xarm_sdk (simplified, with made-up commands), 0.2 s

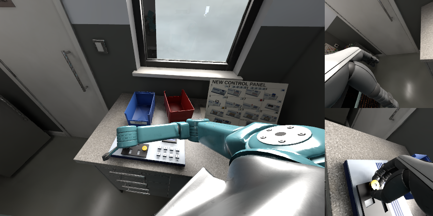R 453 -79 54, 0 0 -100, 100 -9 0, 16, tips 10 31 124, 26 63 125, 7 60 124. L 420 320 352, 0 0 -100, -100 0 0, 96, tips 15 12 123, 21 -106 124, 4 -106 125. Base. Head -37 41. Camera 105 -51 567, 60 -45 -66, -60 -80 0
right.set_servo_cartesian([452.8, -79.2, 54.1, -179.9, 0.1, 84.8])
right.set_gripper_position(142)
right.move_thumb(9.8, 30.7, 123.8)
right.move_index(25.5, 63.5, 125.4)
right.move_middle(6.5, 60.1, 123.8)
left.set_servo_cartesian([419.5, 319.9, 351.7, 180.0, 0.0, -90.0])
left.set_gripper_position(850)
left.move_thumb(15.2, 12.0, 123.1)
left.move_index(21.2, -105.7, 124.2)
left.move_middle(4.1, -106.2, 125.3)
base.move(0.0, 0.0, 0.0)
head.move(-36.8, 41.2)

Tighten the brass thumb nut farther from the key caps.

right.set_servo_cartesian([452.8, -79.2, 55.1, -179.8, 0.1, 86.9])
right.set_gripper_position(165)
right.move_thumb(10.9, 29.2, 123.8)
right.move_index(25.5, 66.0, 125.4)
right.move_middle(6.5, 62.5, 123.8)
left.set_servo_cartesian([419.3, 320.2, 351.8, 180.0, 0.0, -90.0])
base.move(-0.1, 0.0, 0.0)
